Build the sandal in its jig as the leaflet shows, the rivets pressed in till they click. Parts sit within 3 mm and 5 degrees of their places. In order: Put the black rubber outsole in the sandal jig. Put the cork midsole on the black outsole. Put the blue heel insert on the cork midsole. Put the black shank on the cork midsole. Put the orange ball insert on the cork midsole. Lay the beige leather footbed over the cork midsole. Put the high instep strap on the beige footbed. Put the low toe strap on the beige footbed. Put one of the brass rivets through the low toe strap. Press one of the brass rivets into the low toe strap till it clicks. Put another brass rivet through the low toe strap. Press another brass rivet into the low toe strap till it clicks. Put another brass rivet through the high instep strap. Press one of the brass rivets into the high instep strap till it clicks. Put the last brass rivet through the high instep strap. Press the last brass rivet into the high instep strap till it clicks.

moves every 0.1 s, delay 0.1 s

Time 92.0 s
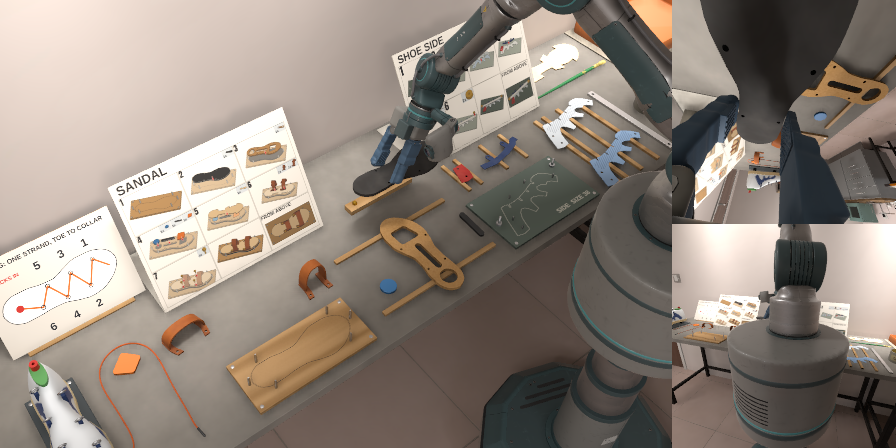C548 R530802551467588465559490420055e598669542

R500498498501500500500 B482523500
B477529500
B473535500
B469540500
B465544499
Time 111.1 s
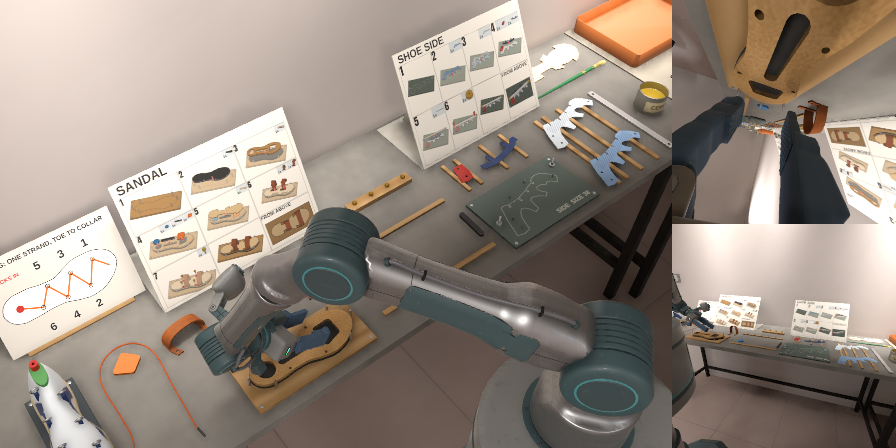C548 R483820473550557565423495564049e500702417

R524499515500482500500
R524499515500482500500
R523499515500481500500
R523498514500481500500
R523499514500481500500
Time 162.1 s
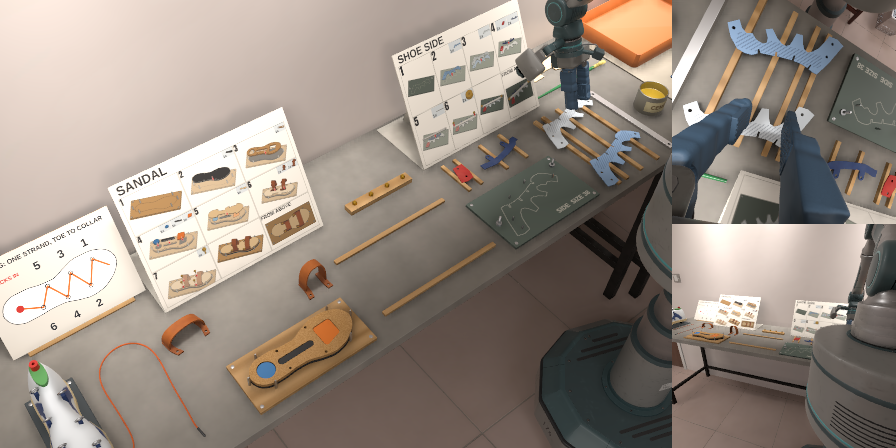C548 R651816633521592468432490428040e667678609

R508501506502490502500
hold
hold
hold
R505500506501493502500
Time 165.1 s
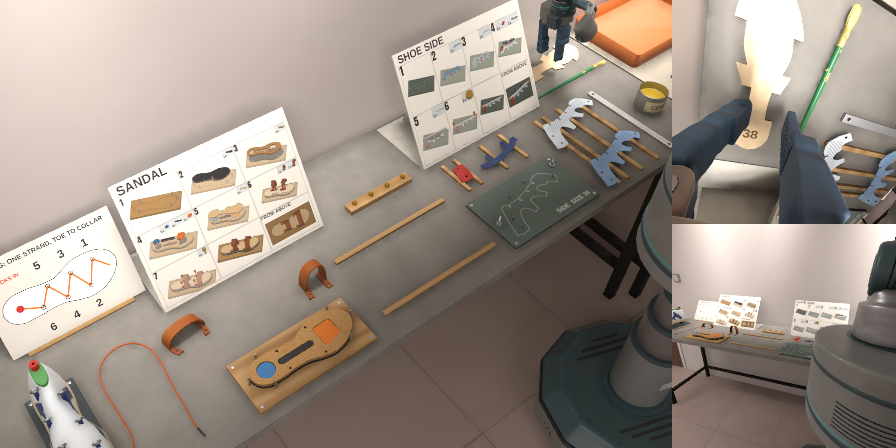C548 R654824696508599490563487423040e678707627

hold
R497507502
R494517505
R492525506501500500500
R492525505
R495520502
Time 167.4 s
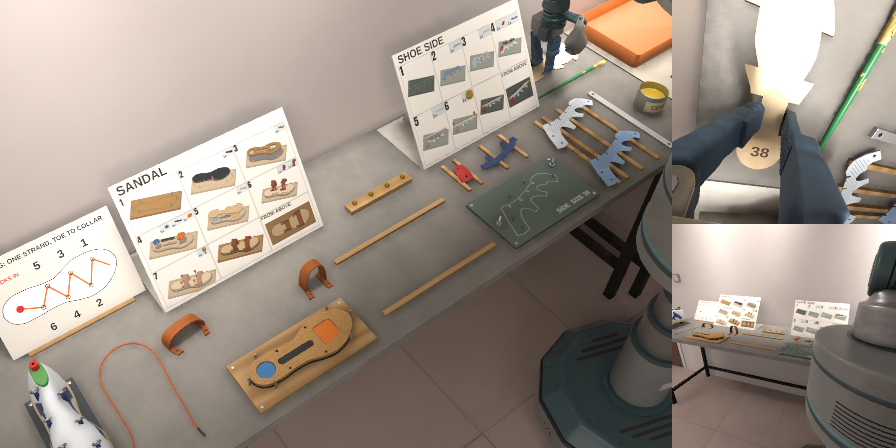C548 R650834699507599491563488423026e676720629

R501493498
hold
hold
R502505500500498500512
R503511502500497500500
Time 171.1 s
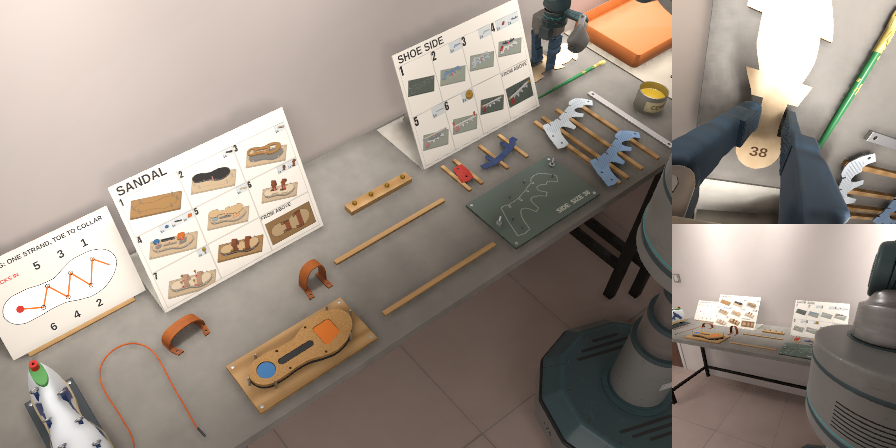C548 R651834700508599491565488425029e676720629

R500501499497500497500
R500501499498500498500
hold
R501501498
R500504498
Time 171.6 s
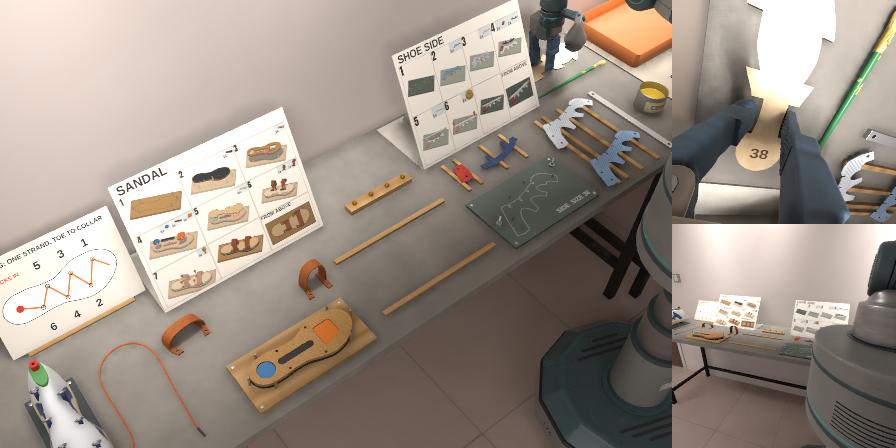C548 R651835700511599488565484426035e675725629

R500505499
R501504499
hold
R502503498
R501503498499500499490
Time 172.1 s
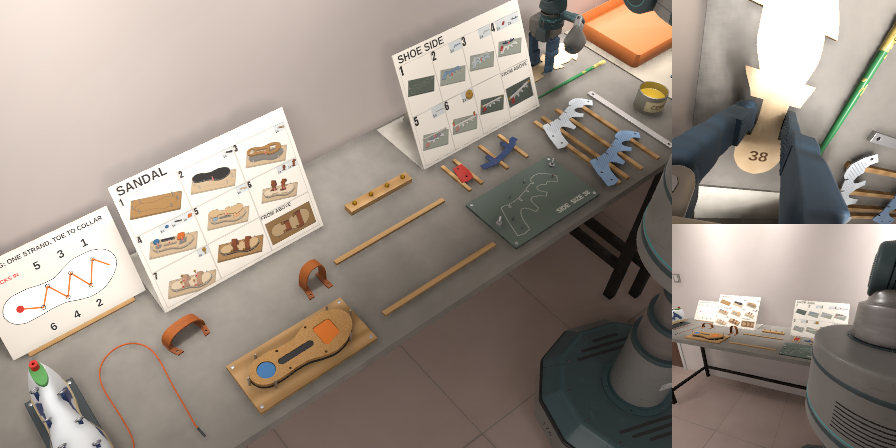C548 R650836700510599489565485426035e675727629

hold
R502503498
hold
hold
hold
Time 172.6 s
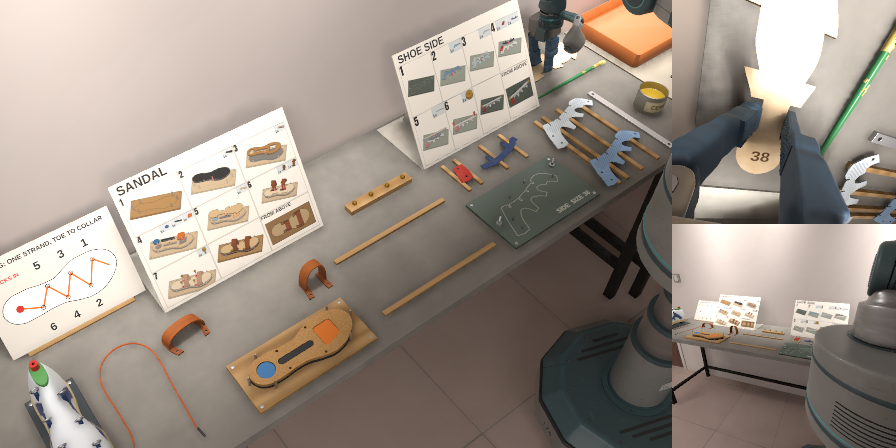C548 R650836700510599489565485426028e675728629

R503503497499499499496
hold
hold
R502502497
R501501498
R501500498500500499500
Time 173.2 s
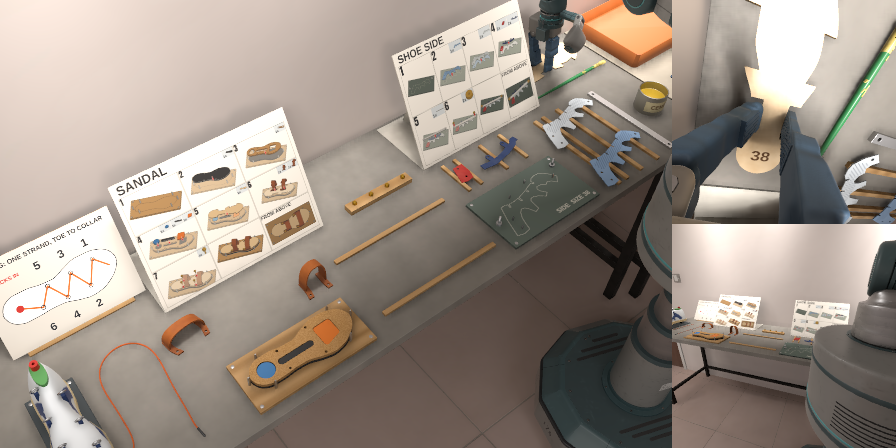C548 R650836700510599488565485426027e675728629

R501500499
hold
hold
R501499498
R501498498
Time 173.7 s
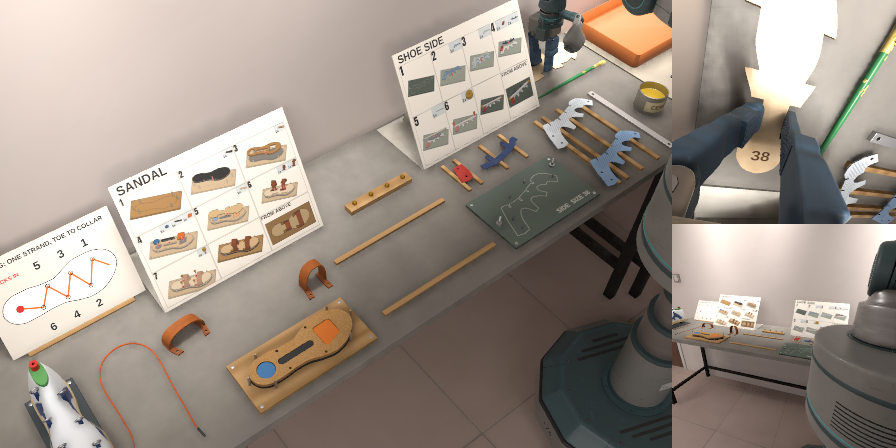C548 R650836700510599488565484426026e675728629

R501495498
R501492498
R501490499
R501491499
R501494499
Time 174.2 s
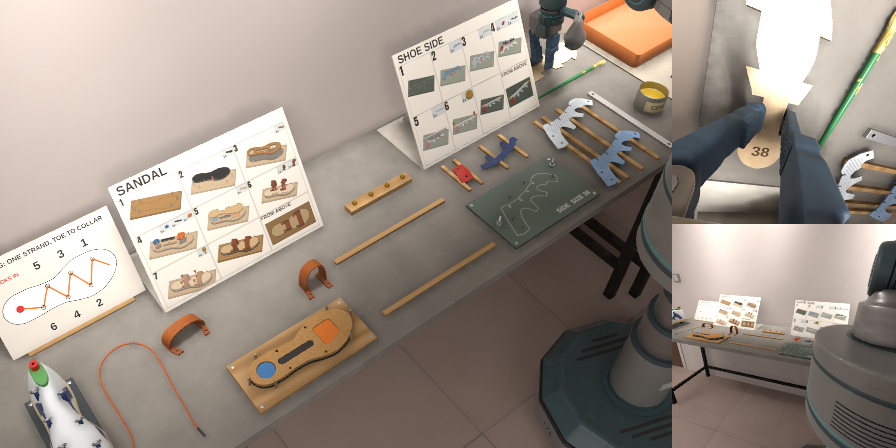C548 R650834700510599488565484426024e675725629

hold
hold
R509498502501500501540
R517498507501500501540
R523498510501501501540
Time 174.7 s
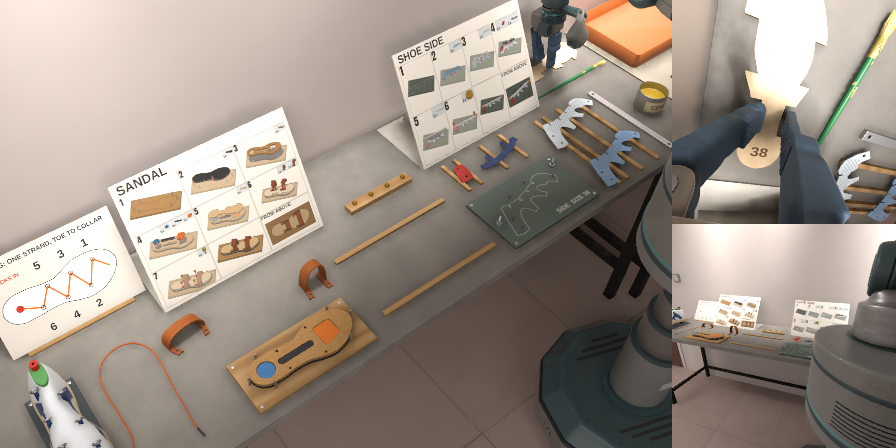C548 R653833701510599489565485426029e676724629

R525499511502501502533
R527498512
R526498511502500502500
R521499508502500501500
R515498506502501501500
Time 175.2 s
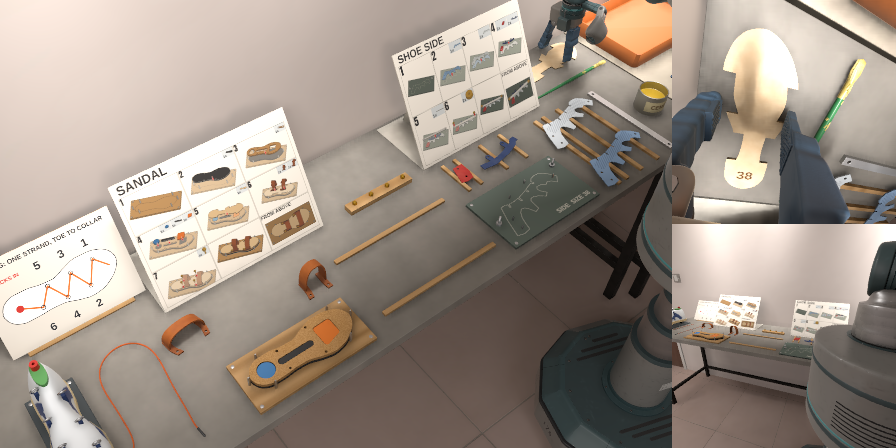C548 R666833708507599492565489425071e684723632

R507498502
hold
hold
hold
hold
hold
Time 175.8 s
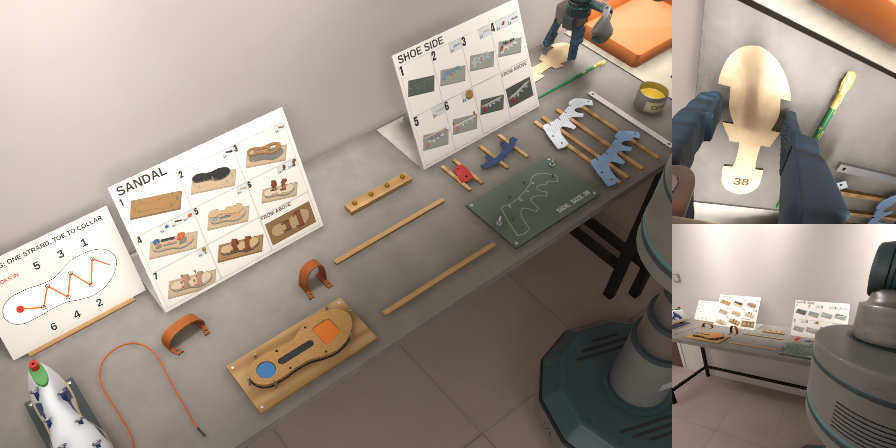C548 R668833709506600493564491424071e687722633

hold
hold
hold
R500498498
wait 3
R499504500500498500500
R498509502500497500500
R498510501
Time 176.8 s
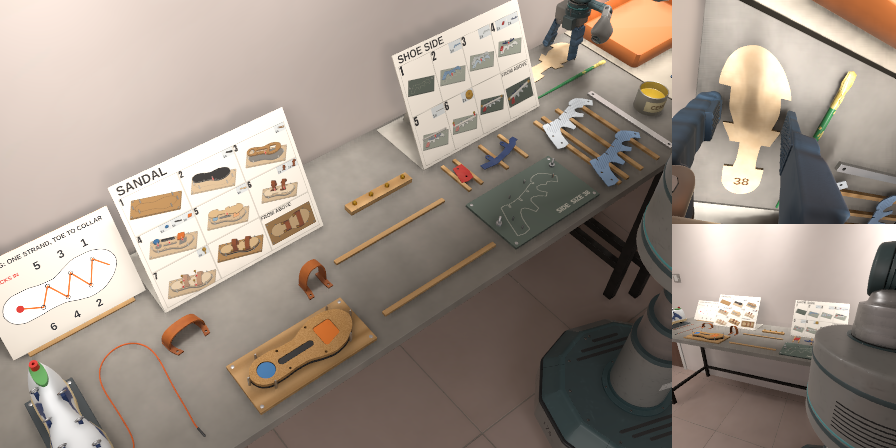C548 R668833709506600493565491425071e687723633

R499506500
R500503499
hold
hold
hold
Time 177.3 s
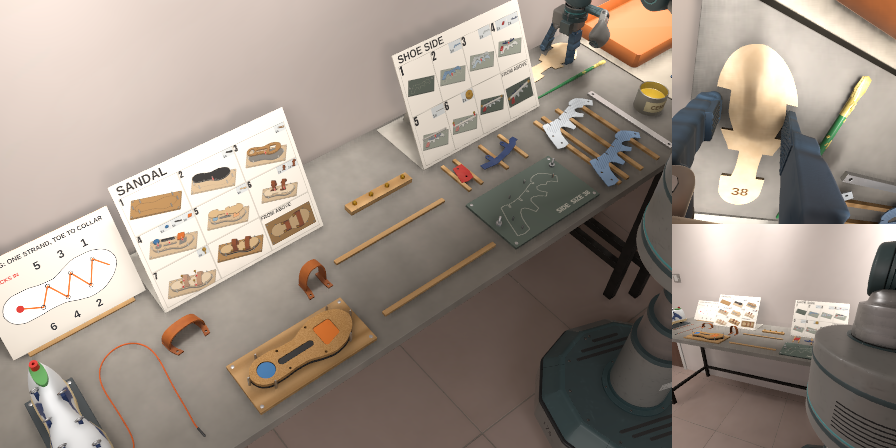C548 R668837710506600493566491426071e686729633

R501498498500500500484
hold
hold
hold
hold
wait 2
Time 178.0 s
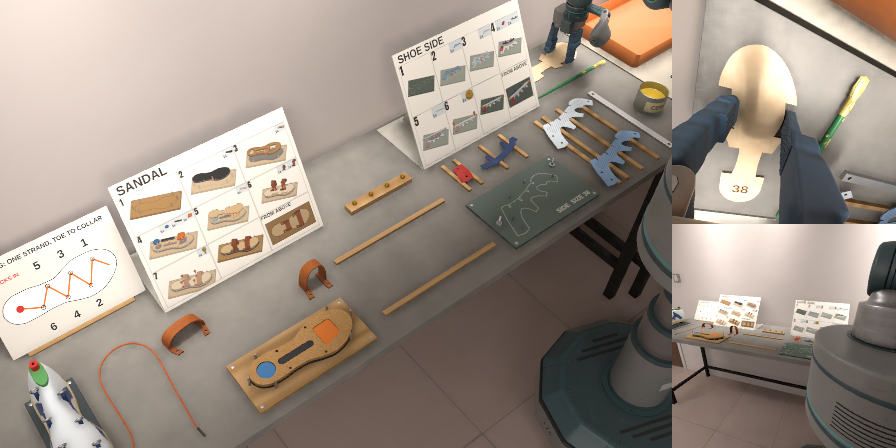C548 R668836710505600494567492426055e686727633

hold
hold
hold
R501498498
R501495498499500499513
R500495498
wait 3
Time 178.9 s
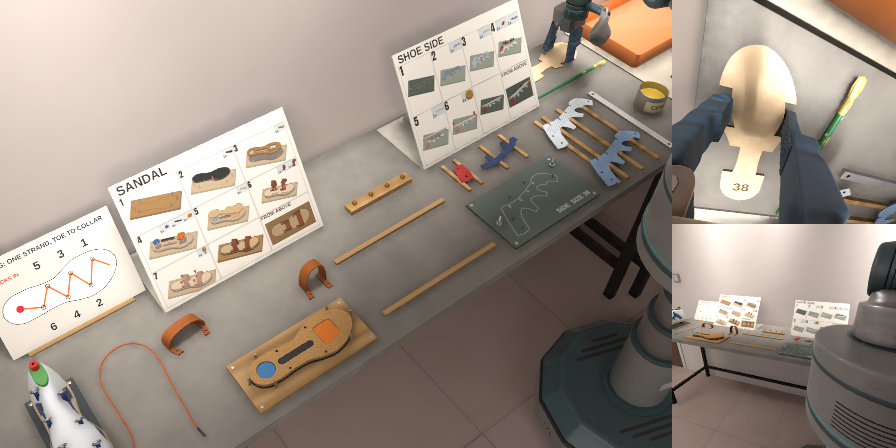C548 R667835710506600493567491426068e686727633

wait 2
R501500498
R501503498
R500505498500500499500
R500504499
hold
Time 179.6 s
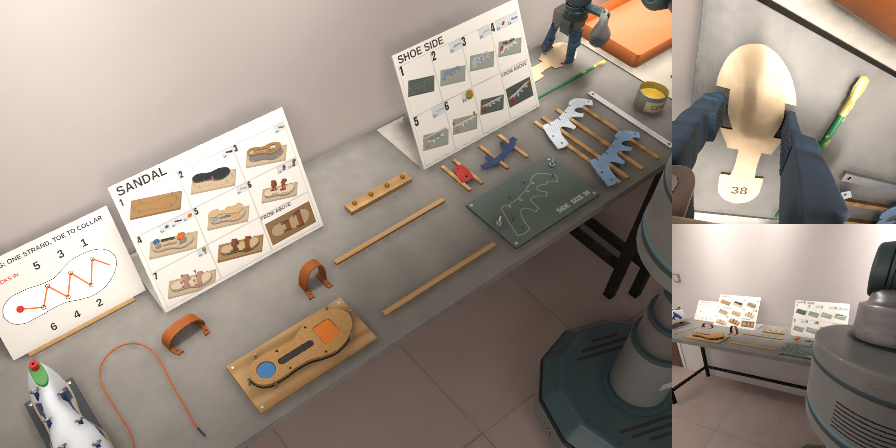C548 R668837710507600493567490426068e686729633

R501501498
hold
R501501498500500500496
hold
hold
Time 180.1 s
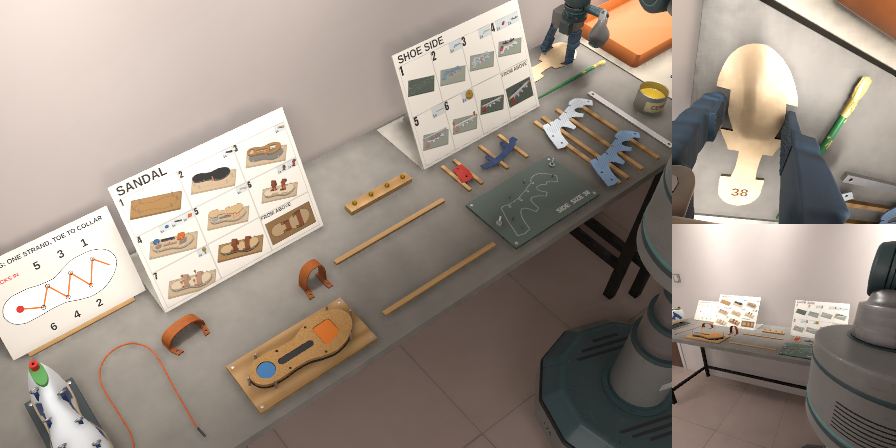C548 R667837711507599493567490426068e686730633

hold
hold
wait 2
R502502496499500499500
R502503496498500498500
R502504496
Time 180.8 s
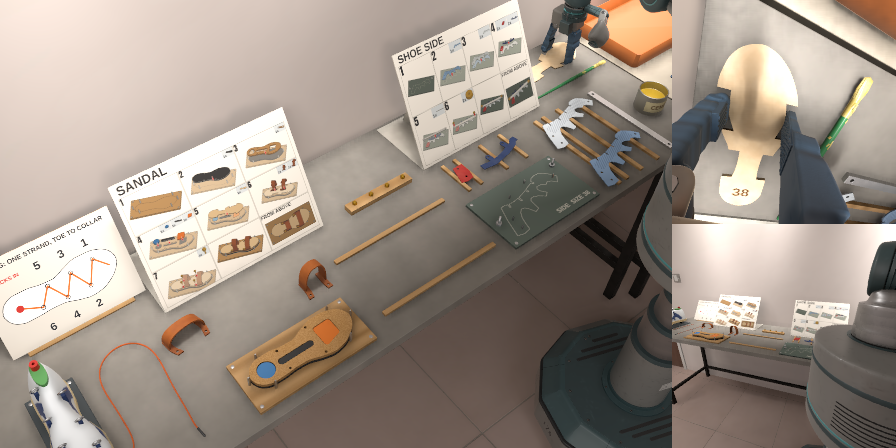C548 R667837711506600493567491426064e686729633

R502506496498500498500
hold
hold
hold
R502506496497500498496
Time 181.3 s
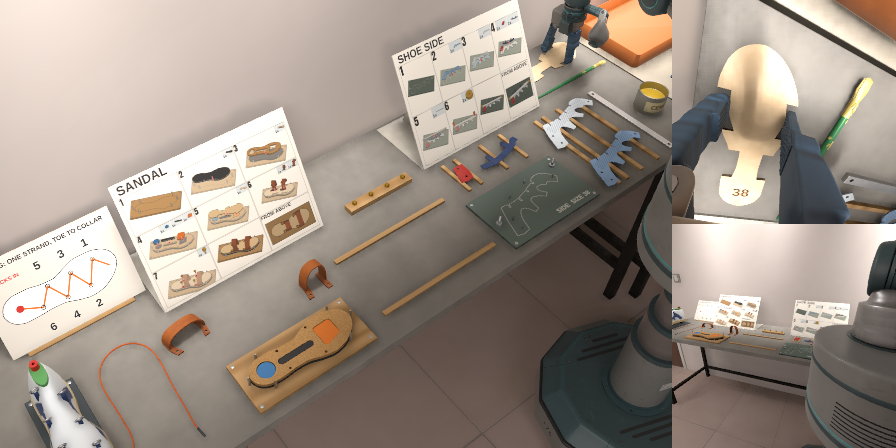C548 R667837711507600493567491426064e686731633

hold
R502506495497501498496
hold
hold
hold
R503505495
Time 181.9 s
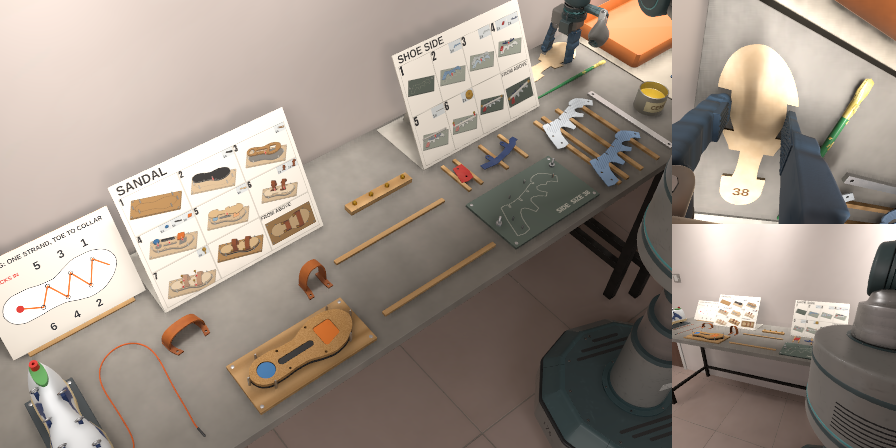C548 R667837711506600493567491426063e686732633

R503504495498501498500
R502504495
R502503495
R502502496498500498500
R502501496499500499500
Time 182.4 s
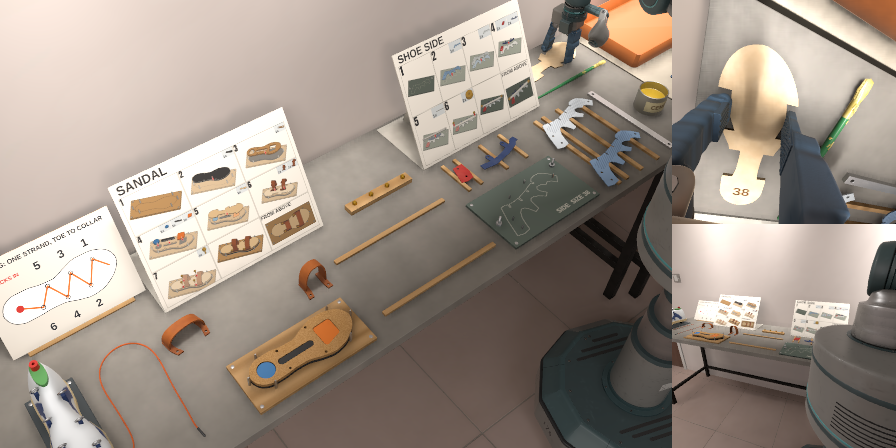C548 R667837711506600494567491426062e686731633

hold
hold
hold
R501501495
R501499496
R501497496
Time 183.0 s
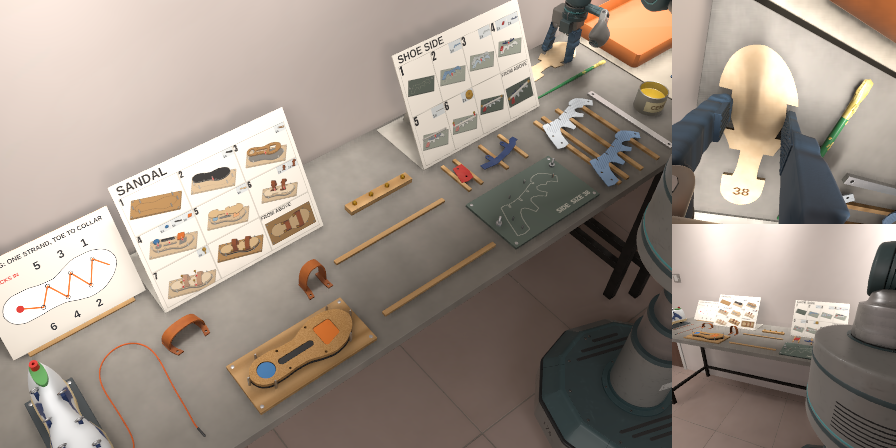C548 R667836711506600495567492426061e686729633

R501494496
R501492496
R501491497
R501493497
hold
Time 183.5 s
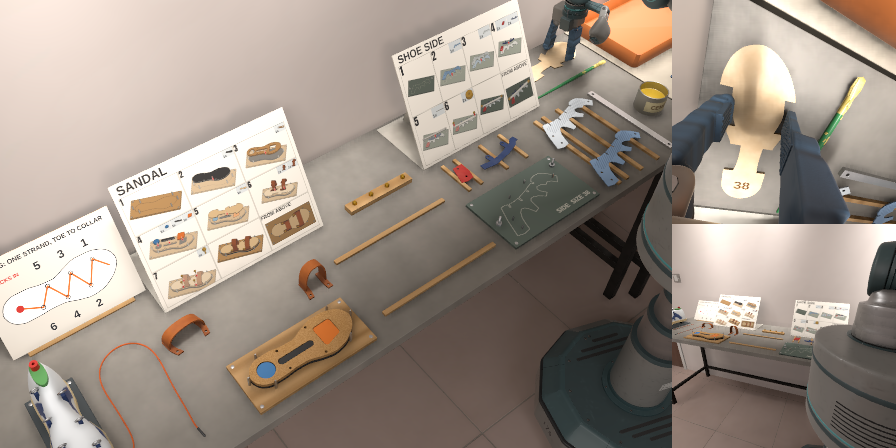C548 R667834711507600493567490426060e686727633

hold
hold
R500501498500499500510
R500504498
R500506498
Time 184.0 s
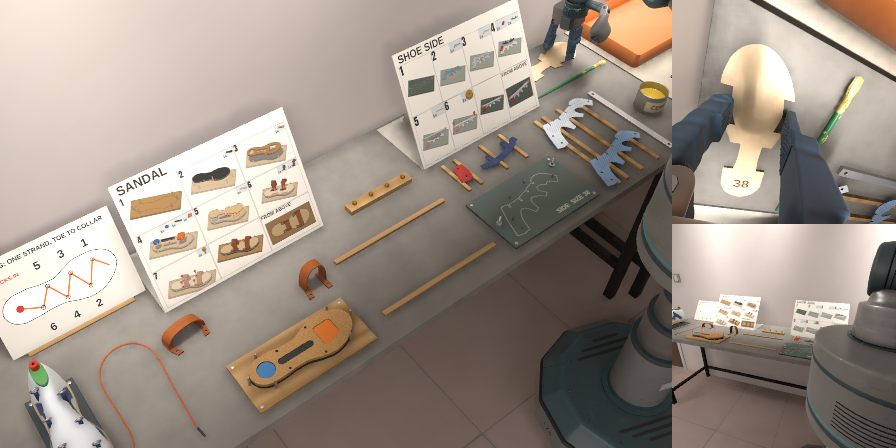C548 R667834711507599493567490427067e686727633

R500506499
R500504500
hold
R500501499
R500501499
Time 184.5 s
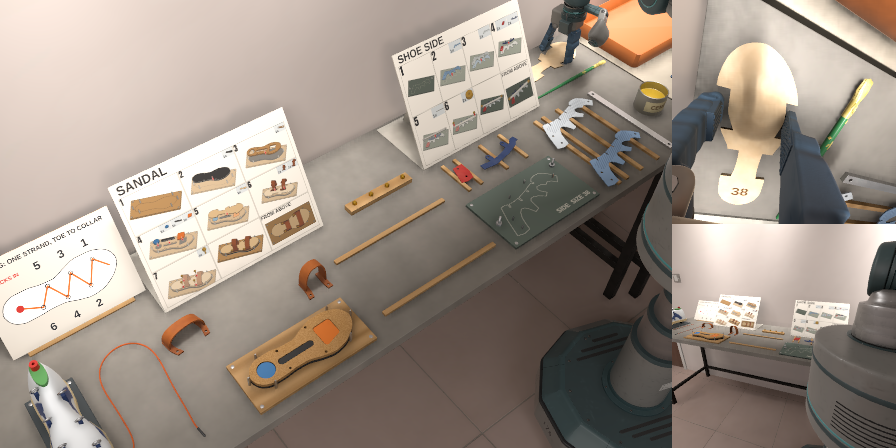C548 R667837711507599493567490427070e686731633

R500502498
hold
hold
R500502498500500500493
hold
hold
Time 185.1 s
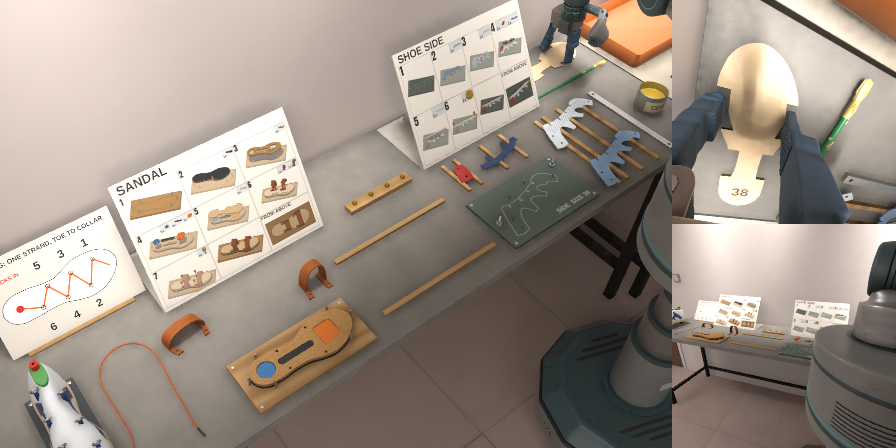C548 R667837711507600493567490427065e686732633

R501502496499500500497
hold
R501502496499500499500
hold
hold
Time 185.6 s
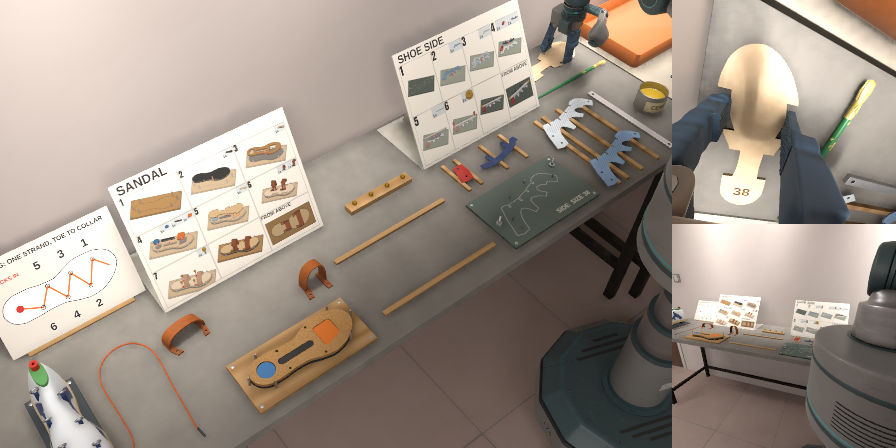C548 R667837712506600494568492427063e686731633

hold
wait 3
R503501495497500498500
R504499493496500496500
R506500489497502496500
R507501483497504497500
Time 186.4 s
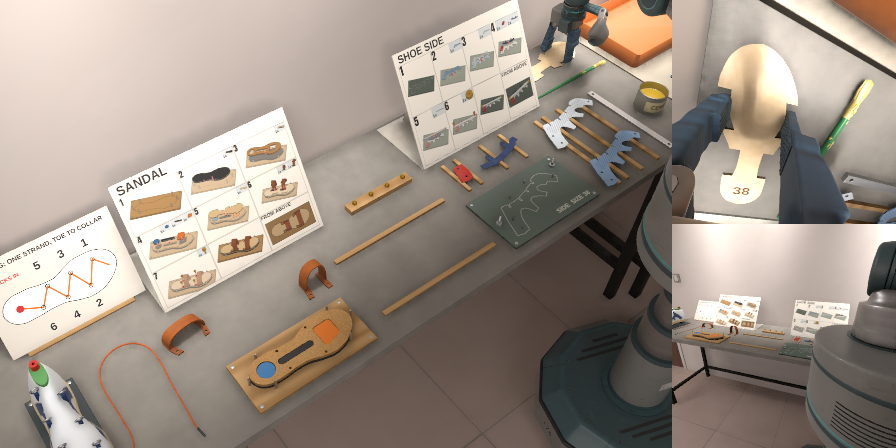C548 R667836711507599492568489427062e686732633

R508501480497505498500
R508501480497506498500
R508501481498506498500
R508501481498505498500
R507500484496504498500
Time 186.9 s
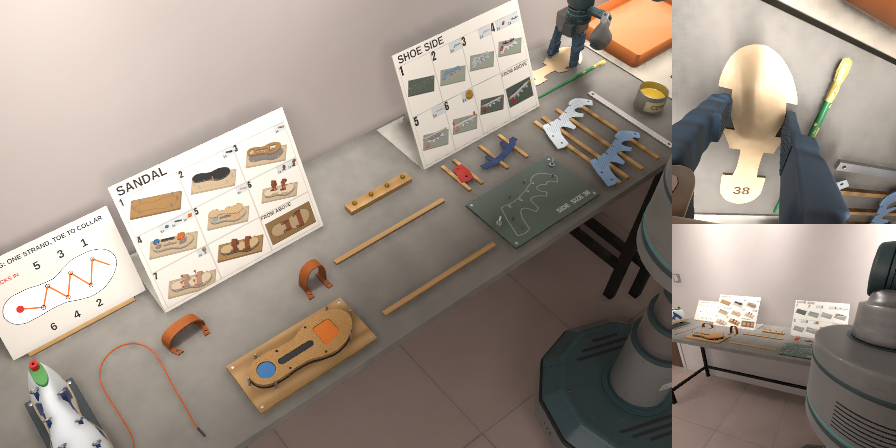C548 R670836704509599490560487421062e686721632

R505500490496503497500
R503501495497501498500
hold
hold
R500499499500500500500
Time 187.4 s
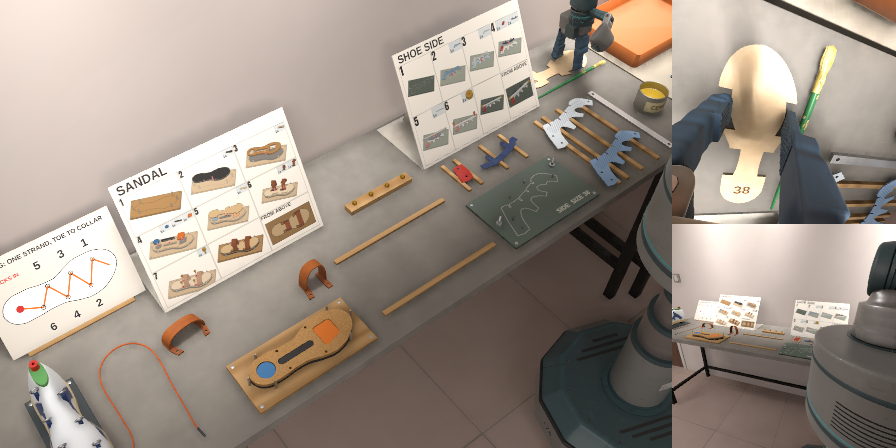C548 R671835701510599488557484419062e686719632

hold
hold
R501498498
hold
R501499498500500500508
R501499498501500501500
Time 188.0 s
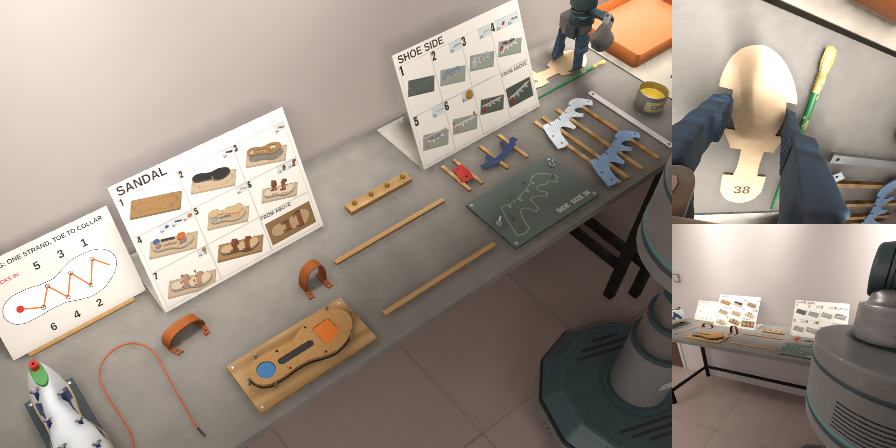C548 R671835701510599488557484419061e686718632

R501499497501500502500
R501499497502500502500
R501500497
R501501498
R500501499
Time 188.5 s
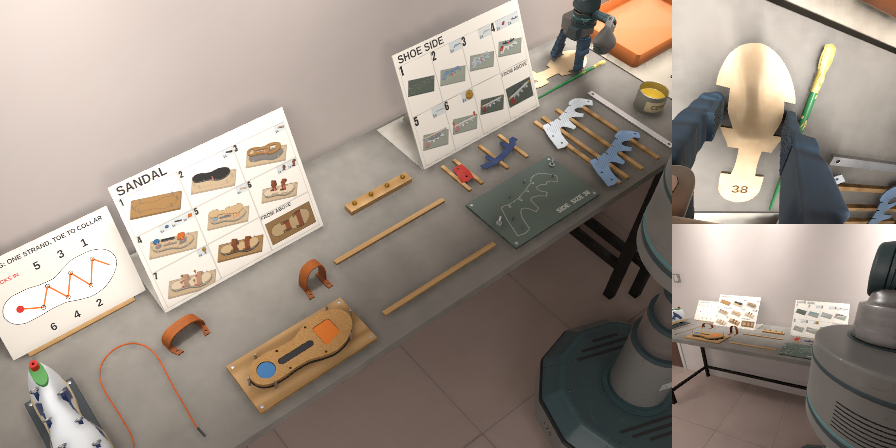C548 R672836700507599490557488419069e687715632

R500500500
R499500501
R499503500
R500504499
hold
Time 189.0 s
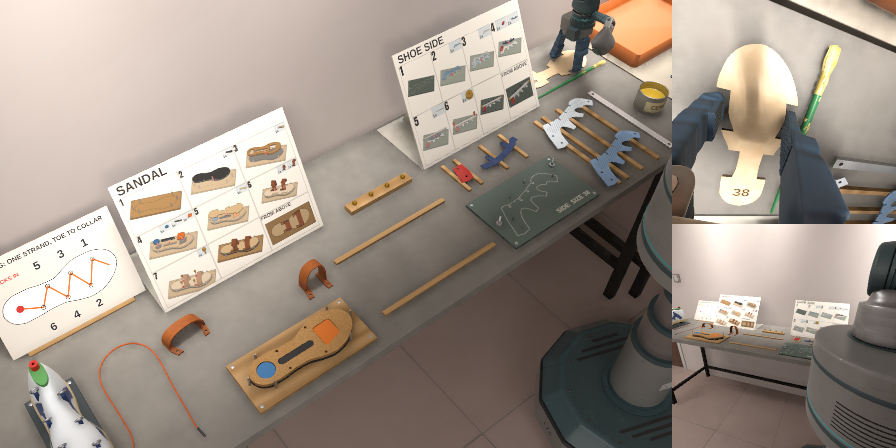C548 R671837701507599491557488419069e687717632

R500503498
R500503498499500500491
hold
hold
hold
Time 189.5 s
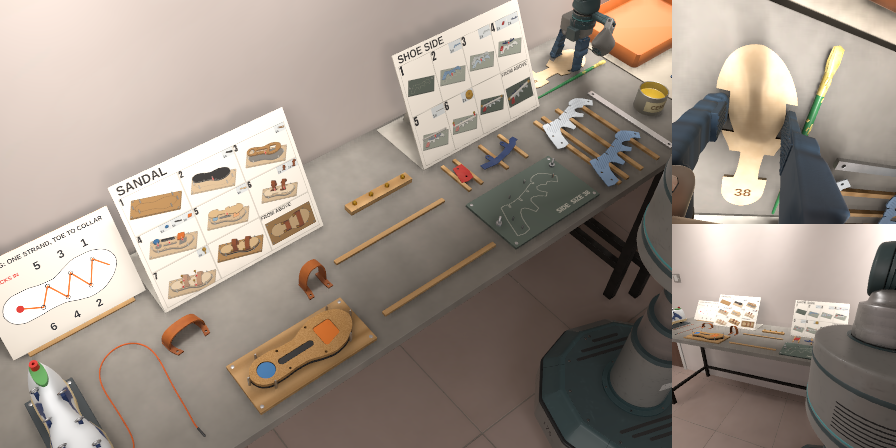C548 R671837702506600492557490419063e687717632

hold
hold
R502504495497500498497
hold
hold
R503503495495501497500
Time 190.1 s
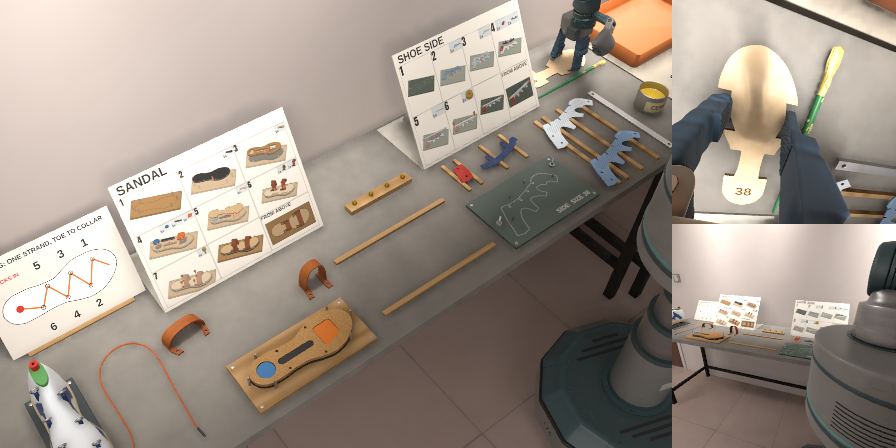C548 R671836702506600493557491419062e687716632

R502502495494501495500
R502502495493500495500
R502502495493500495500
R502502495493500495500
R502502495
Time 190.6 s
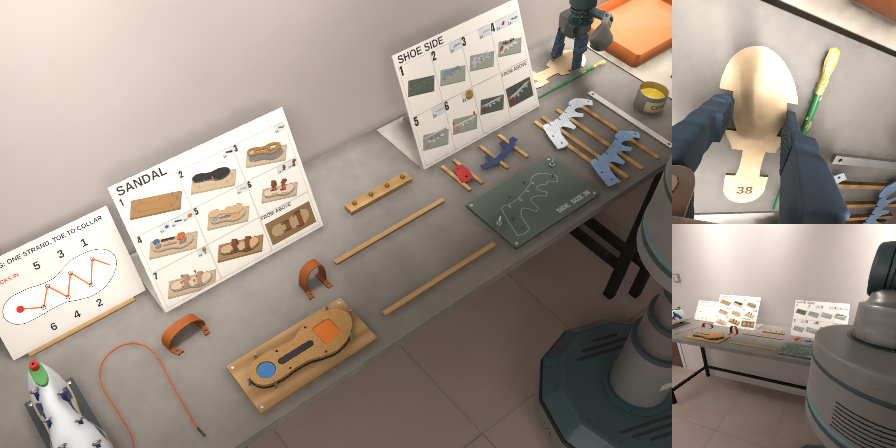C548 R671835702510599487557484419060e686721632

R502504495496500497500
hold
hold
R500499499500500500500
hold
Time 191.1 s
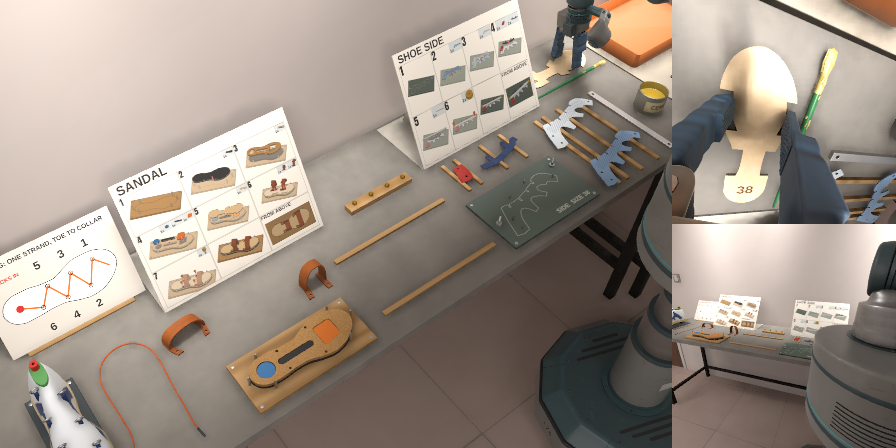C548 R671835702512598485556481420059e685724633

hold
hold
hold
R501497498501500501512
R500496498502500502500
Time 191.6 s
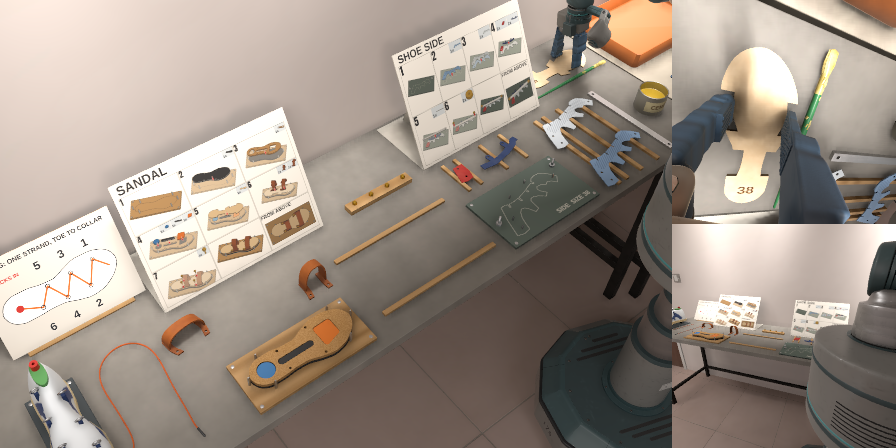C548 R671835702512598485556481420059e686723633

R496495495503500503500
R490496491503500502500
R481497483502499502500
R473498476
R470498473501499501500
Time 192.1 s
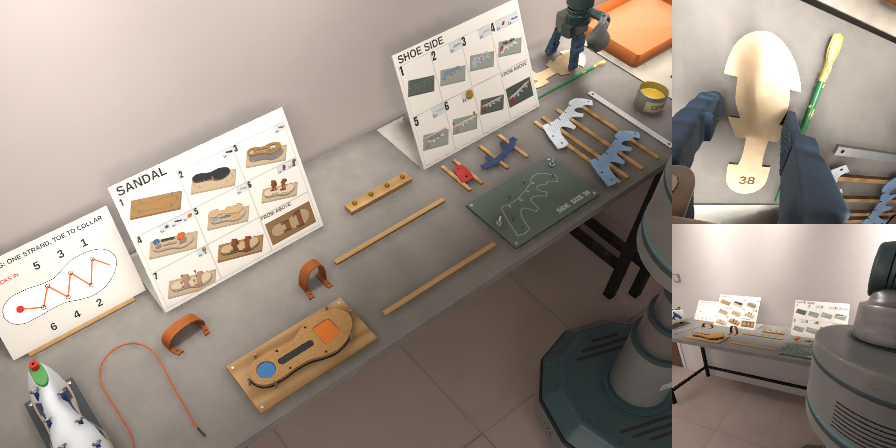C548 R666834699508599490557487419071e684714631

R470498473502498501500
R471498473
R473499475501499502500
R480502481
R488502488
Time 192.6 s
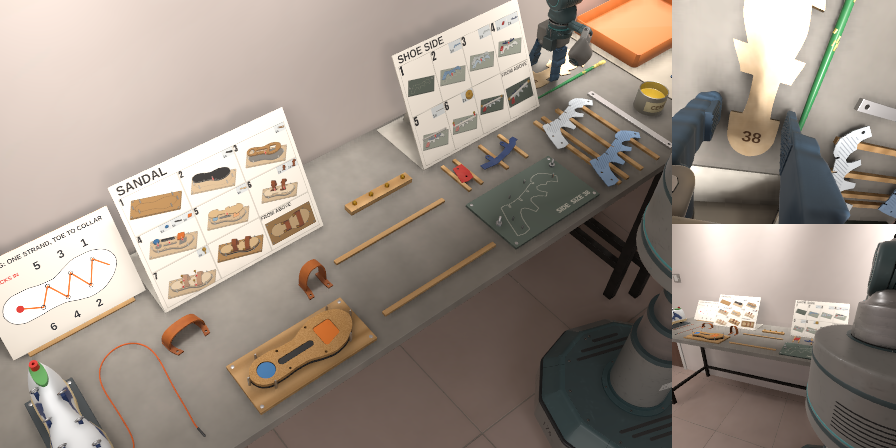C548 R650834685507600493559490420071e674705625

R495502494
hold
hold
R501498499
hold
hold
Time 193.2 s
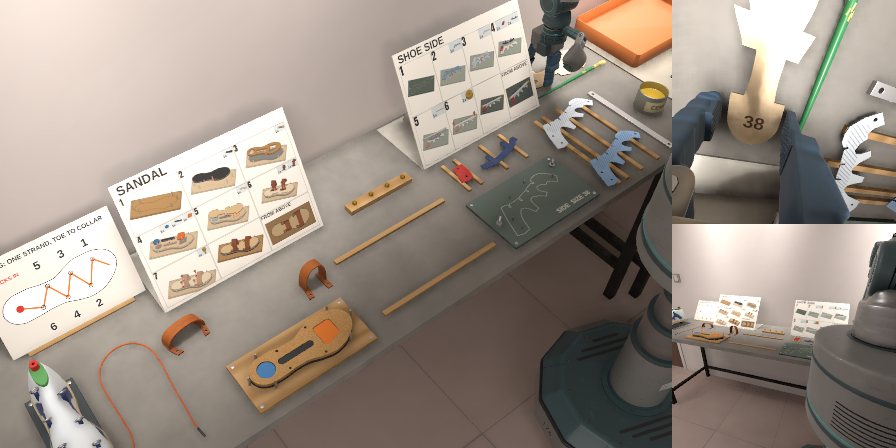C548 R646835682506600492560490420071e672704624

hold
hold
hold
R501499500
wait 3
R500502499
R500505500501500501500
R499504501
